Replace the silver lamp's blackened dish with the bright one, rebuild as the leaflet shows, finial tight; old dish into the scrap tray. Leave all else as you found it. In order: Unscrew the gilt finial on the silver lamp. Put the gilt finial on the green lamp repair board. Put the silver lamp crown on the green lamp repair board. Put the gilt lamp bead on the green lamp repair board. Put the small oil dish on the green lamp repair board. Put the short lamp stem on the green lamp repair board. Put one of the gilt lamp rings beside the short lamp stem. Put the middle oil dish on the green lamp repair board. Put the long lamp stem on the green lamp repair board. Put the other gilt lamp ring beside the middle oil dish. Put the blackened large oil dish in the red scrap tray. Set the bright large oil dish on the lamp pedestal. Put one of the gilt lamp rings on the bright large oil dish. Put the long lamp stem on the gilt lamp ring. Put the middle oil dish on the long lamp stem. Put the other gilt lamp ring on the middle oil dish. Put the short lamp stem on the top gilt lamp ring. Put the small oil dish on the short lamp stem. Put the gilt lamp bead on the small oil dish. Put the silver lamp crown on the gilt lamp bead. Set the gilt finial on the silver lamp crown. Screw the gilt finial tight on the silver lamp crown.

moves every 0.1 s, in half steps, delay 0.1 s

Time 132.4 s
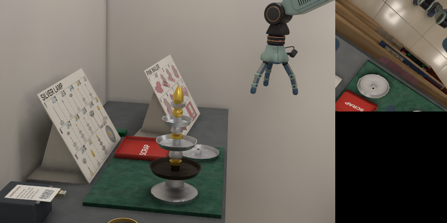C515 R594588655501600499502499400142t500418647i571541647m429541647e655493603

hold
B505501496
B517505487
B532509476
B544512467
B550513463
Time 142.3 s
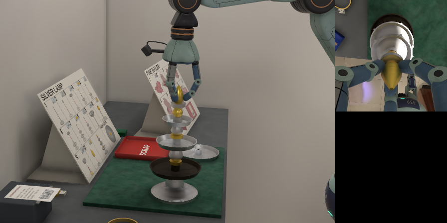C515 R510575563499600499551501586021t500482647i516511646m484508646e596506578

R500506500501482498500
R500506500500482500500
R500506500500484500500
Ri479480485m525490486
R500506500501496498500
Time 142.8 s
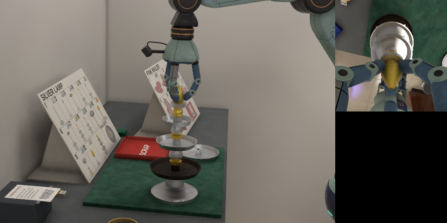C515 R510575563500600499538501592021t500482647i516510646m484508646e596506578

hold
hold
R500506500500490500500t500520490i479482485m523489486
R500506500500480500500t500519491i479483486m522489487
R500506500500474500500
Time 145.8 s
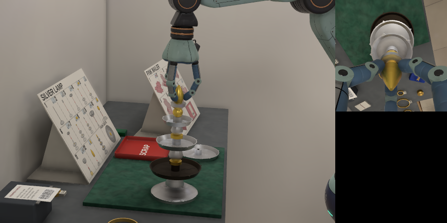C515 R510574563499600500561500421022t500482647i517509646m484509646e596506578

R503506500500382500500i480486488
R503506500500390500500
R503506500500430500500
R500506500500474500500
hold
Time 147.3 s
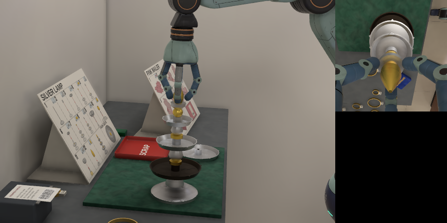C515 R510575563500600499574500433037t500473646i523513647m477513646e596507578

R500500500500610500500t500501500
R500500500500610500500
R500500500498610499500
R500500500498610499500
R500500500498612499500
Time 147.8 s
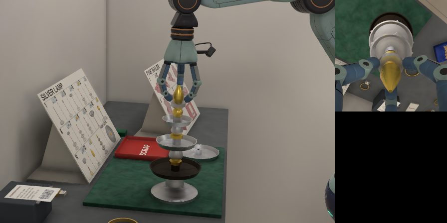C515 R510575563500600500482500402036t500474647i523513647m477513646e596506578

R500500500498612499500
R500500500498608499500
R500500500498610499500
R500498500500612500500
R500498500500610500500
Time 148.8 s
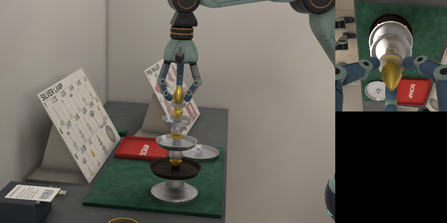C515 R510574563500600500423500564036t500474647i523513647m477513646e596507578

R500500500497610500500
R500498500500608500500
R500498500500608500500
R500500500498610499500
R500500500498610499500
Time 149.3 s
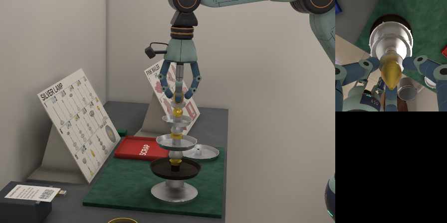C515 R510574563500600500516500599036t500474647i523513647m477513646e596507578

R500500500500610500500
R501500498500610500500
R501500498498604499500
R500500500498562499500
R499500502500520500500
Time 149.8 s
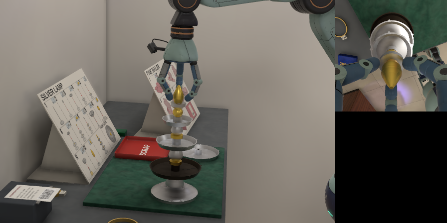C515 R510574563500600499591500542036t500474647i523513647m477513646e596507578

hold
hold
Rt500505500i496498500m504498500
hold
Rt500505500i496498500
Rt500505500i496497500m504498500
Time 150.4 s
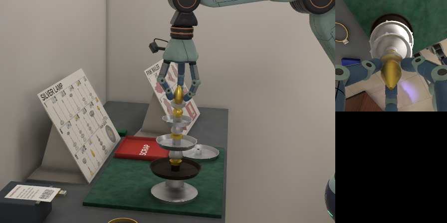C515 R510574563500600500592500539029t500478647i520511647m480512646e596507578

Rt500505500i496497500m504498500
Rt500499500i498499500m504498500
Rt500502499i498499499m501499500
Rt500507497i493496496m505496497
Rt500511496i488493494m510494495
Rt500513495i486492493m513493493
R502500501500494500500
R502498501500454500500
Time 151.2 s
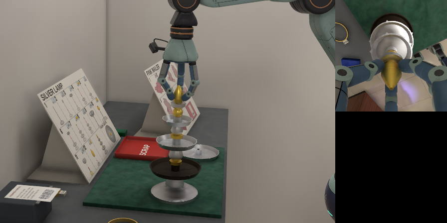C515 R510574563500600500592500539023t500481647i517510646m483510646e596507578

R503498500502412501500i487491493
R501498498502394501500
R500498500500392500500
R500498500500390500500
R502498501502390501500
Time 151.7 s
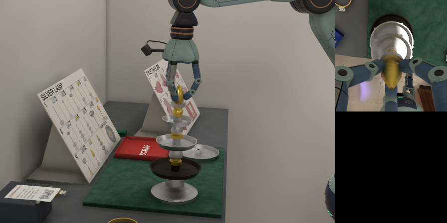C515 R510574563500600499540500592022t500481647i517510646m483510646e596507578

R502498501502390501500
R500498500502390501500
R500498500502390501500
R500498500502388501500
R500498500500388500500
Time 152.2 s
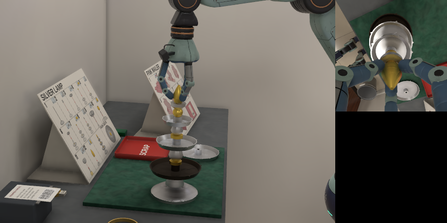C515 R510574563500600500442500581022t500481647i517510646m483510646e596506578

R500498500500392500500
R500498500502388501500
R500498500502390501500
R501498498502388501500
R501498498502390501500
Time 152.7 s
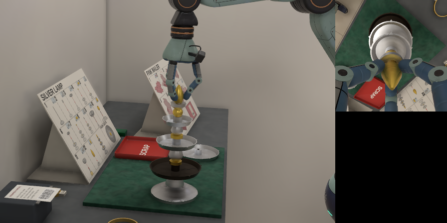C515 R510574563500600499400500491022t500481647i517510646m483510646e596506578

R501498498502390501500
R500498500502388501500t500511495i488489493m514493493
R501498498502390501500
R501498498502390501500
R501498498500388500500
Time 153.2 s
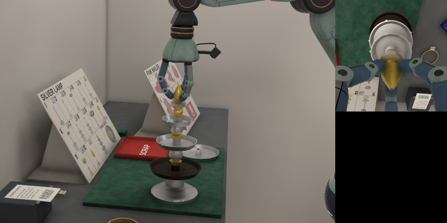C515 R510574563500600500458499409022t500481647i517510646m483510646e596506578

R501498498500388500500
R501498498502390501500
R501498498502390501500
R501498498502390501500
R503498500502388501500m513494494
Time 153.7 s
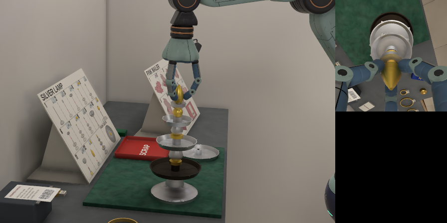C515 R510574563500600499557500418022t500481647i517510646m483510646e596507578

R503498500502388501500
R501498498500398500500
R502498501500436500500
R502498501500476500500
hold
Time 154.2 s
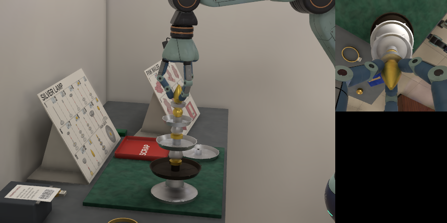C515 R510574563500600499600500493022t500481647i517509646m484510646e596506578

hold
R502498501500502500500t500509496i490493495m510495495
R500498500500504500500t500503499i497498499m503498499
R500498500500506500500t500499500i501501500m499501500
R502500501500512500500t500497500i503501500m497502500
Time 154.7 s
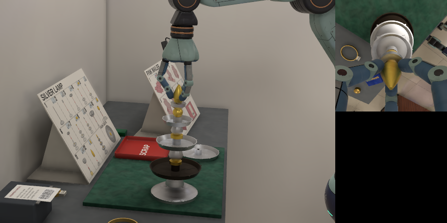C515 R510574563500600499600500494023t500481647i518509647m483510646e596507578

R502500501500548500500t500495500i504502500m496502500
R500500500498588499500t500494500i504503500m495503500
R500500500498606499500t500496499m497501500
R500500500498608499500
R500500500500608500500i500501500m499500500
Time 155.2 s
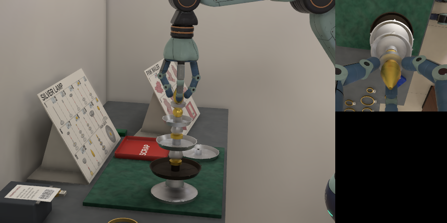C515 R510574563500600499581500441035t500474647i522512647m478513646e596506578

R500500500500610500500t500501500
R501500498498610499500
R500500500498610499500
R500500500498608499500
R500500500498610499500
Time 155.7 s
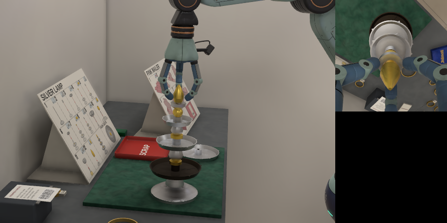C515 R510574563500600500490500400036t500474646i523513647m478513646e596506578

R500500500498608499500
R500500500498608499500
R500500500500610500500
R500500500500610500500
R500500500498608499500
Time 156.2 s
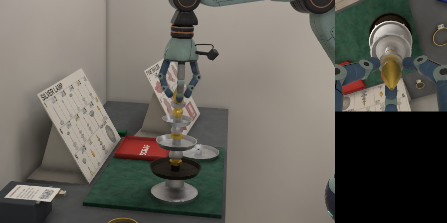C515 R510574563500600500409500458036t500474646i523513647m477513647e596506578

R500500500498612499500
R500500500498610499500
R500500500500610500500
R500500500500610500500
R500500500499610502500
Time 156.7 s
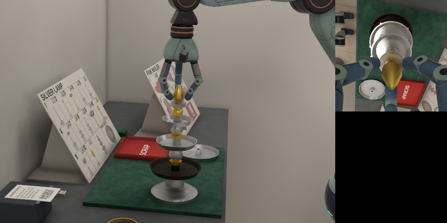C515 R510574563500600500417500556036t500474646i523513647m477513647e596507578

R500500500497612500500
R500500500498610499500
R500500500498610499500
R500500500500608500500
R500500500500610500500
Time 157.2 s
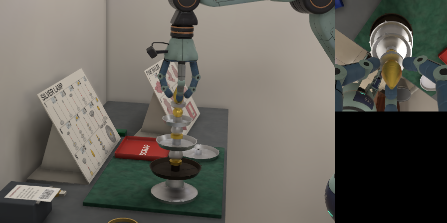C515 R510574563500600499506501600036t500474646i523513647m477513647e596507578

R500500500498608499500
R500500500498610499500
R500500500500602500500
R500500500500562500500
R500500500500522500500
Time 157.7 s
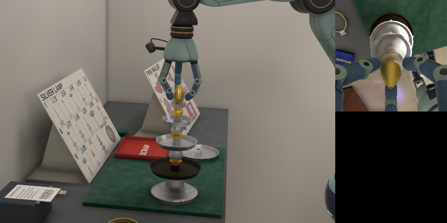C515 R510574563500600500588500548036t500474646i523513647m477513647e596507578

R500500500500504500500
hold
hold
Rt500504500i495497500m504498500
hold
Rt500504500i495497500m504498500
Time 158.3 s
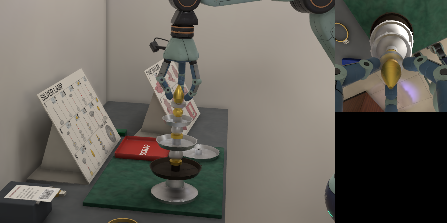C515 R510574563500600500592500538034t500475646i522513647m478513647e596507578

Rt500504500i495497500m504497500
Rt500504500i498498500m504497500
Rt500499500i500499499m504497500
Rt500502499i495497498m503498499
Rt500507497i490494495m507496496
R500502500500492500500t500509497i488493495m509495495
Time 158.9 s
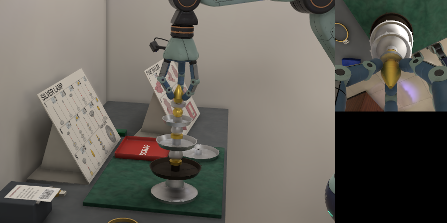C515 R511574563500600500592500538025t500478647i518510647m483510647e596507578

R500500500500454500500
R500500500502412501500t500508497
R500500500502394501500
R500500500500388500500i489492494m510495495
R500500500500390500500t500509496i488491494m511494495
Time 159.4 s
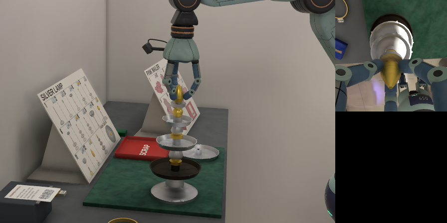C515 R510574563500600500558500581023t500480647i516510647m483509646e596506578

R501500498502390501500t500510496i487490493m513494494
R501500498502390501500t500511495i486490492m513493493
R501500498502390501500
R501500498500388500500
R501500498501390498500
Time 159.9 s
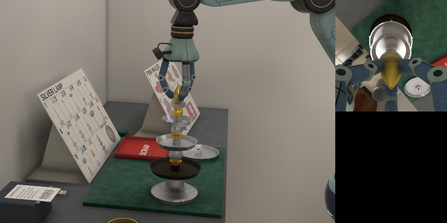C515 R510574563500600500460500592022t500481646i516510647m484509646e596506578

R501500498503390500500
R501500498502390501500
R501500498500388500500
R500500500500388500500
R501500498502388501500
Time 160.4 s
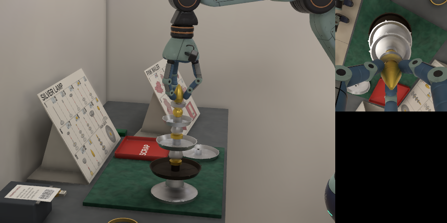C515 R510574563500600500401500512022t500481646i516511647m483510646e596507578

R501498498502388501500
R500500500502388501500i487488493m514493493
R500500500502390501500
R503498500503390500500
R500500500503388500500
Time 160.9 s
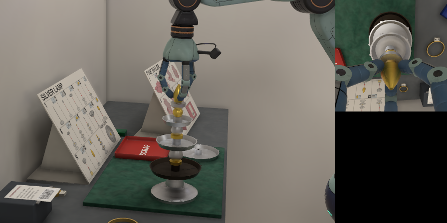C515 R510574563499600499440499420022t500481646i516510647m483509646e596506578

R500500500500390500500
R502500501500388500500
R502500501502390501500
R500500500502388501500
R500500500502390501500
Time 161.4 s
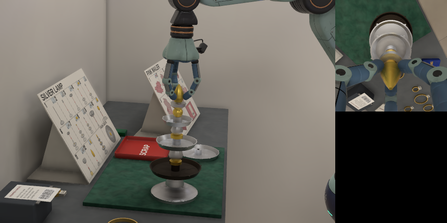C515 R510574563500600499539499408022t500480646i516510647m483509646e596507578

R500500500502392501500
R500500500502390501500
R500500500502394501500
R500500500500436500500
hold
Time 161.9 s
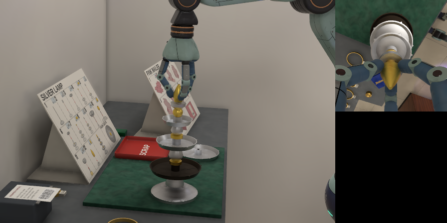C515 R510573563500600500599500486022t500480646i516510647m483509646e596507578

hold
R500500500500500500500
Rt500508497i490492495m510495495
R500500500500502500500t500503499i497497498m504498498
Rt500499500i501500500m499501500
R500500500500504500500t500497500i503502500m497502500
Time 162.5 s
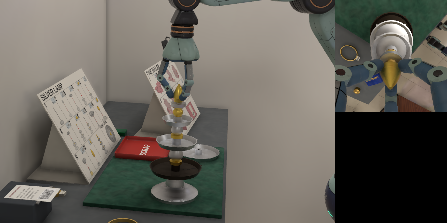C515 R510573563500600500600500494024t500479647i517510647m483509646e596507578

R500500500500512500500t500495500i504502500m496502500
R500500500499550502500t500495500i506503500m495503500
R500500500499588502500t500497500i504502500m497502500
R500500500498606499500
R500500500498610499500
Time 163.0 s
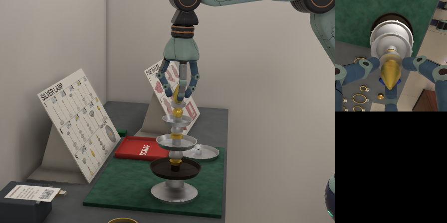C515 R511573563500600500587500450036t500474647i523513647m478513646e596506578

R500500500498610499500
R500500500498610499500
R500500500498608499500
R500500500498610499500
R500500500500610500500
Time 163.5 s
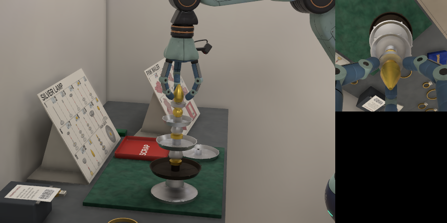C515 R510573563500600499501499400036t500474647i523513647m478513646e596506578

R500500500500608500500
R500500500498608499500
R500500500498610499500
R500500500498610499500
R500500500498608499500
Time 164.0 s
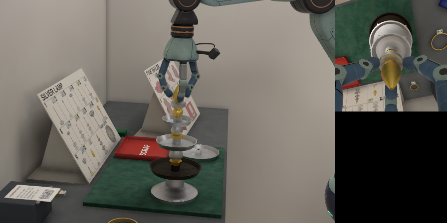C515 R510573563500600500415500448036t500474647i523513647m478513646e596506578

R500500500498610499500
R500500500500608500500
R500500500500610500500
R500500500497608500500
R500500500497608500500
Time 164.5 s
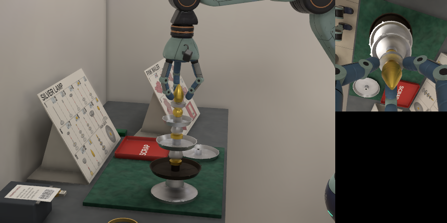C515 R510573563500600500411500546036t500474647i523513647m478513646e596507578

R500500500500612500500
R500500500500610500500
R500500500498610499500
R500500500498610499500
R500500500498610499500
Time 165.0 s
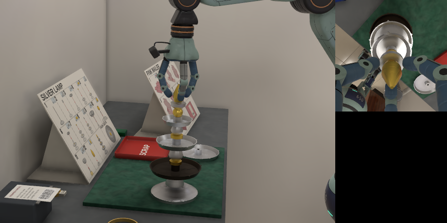C515 R510573563500600500495500600036t500474647i523513647m478513646e596506578

R500500500500610500500
R500500500500610500500
R500500500500608500500
R500500500498602499500
R500500500500562500500
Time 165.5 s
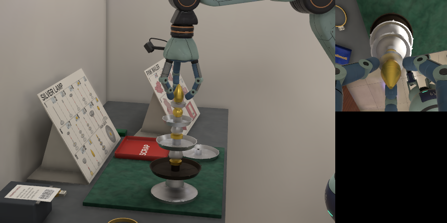C515 R510573563500600500583500556036t500474647i523513647m478513646e596507578

R500500500500524500500
hold
hold
Rt500505500i495497499m504498500
hold
Rt500505500i495497499m504498500
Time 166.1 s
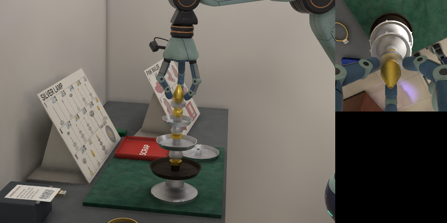C515 R510573563500600500592500539035t500475647i522513647m478512646e596507578

Rt500505500i496497500m504498500
Rt500501500i496498500m504498500
Ri501500500m504498500
Rt500504498i496498498m503498498
Rt500509496i491495495m508495495
R500500500500492500500t500510496i489494495m509495495
R500500500500454500500
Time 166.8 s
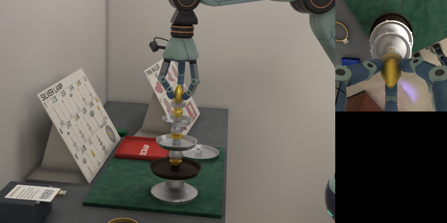C515 R510573563500600500592500539024t500480646i518510646m483510646e596507578

R500500500502412501500t500508497i491494496
R500500500502394501500
R500500500500392500500t500509497i490492495m511494495
R500500500500390500500t500510496i488491494m512494494
R500500500502388501500t500511495i487491493m513493493
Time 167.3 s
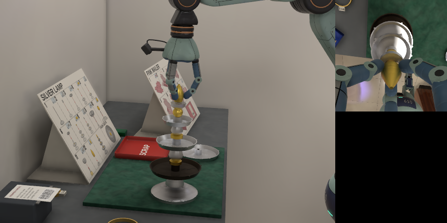C515 R510573563500600500540500592023t500481646i517511646m483509646e596507578

R500500500502392501500
R500498500500390500500
R500498500500390500500t500510496i487490493
R500500500502390501500
R501500498502388501500
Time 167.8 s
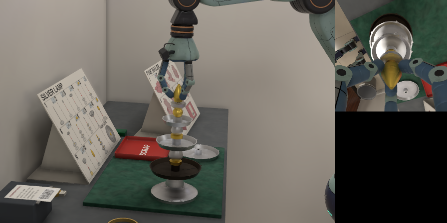C515 R510573563500600499441501581022t500481646i517510646m484509646e596507578

R501498498502388501500
R500498500500390500500
R501500498503388500500
R501500498502390501500
R501498498500390500500
